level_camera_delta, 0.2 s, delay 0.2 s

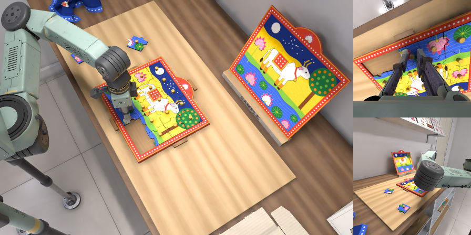R -163 888 502, 0 100 0, -17 0 98, 22. Base. Camera 1764, 0 88 47, 100 0 0

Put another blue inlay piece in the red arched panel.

R502476558500480500528 B500500500
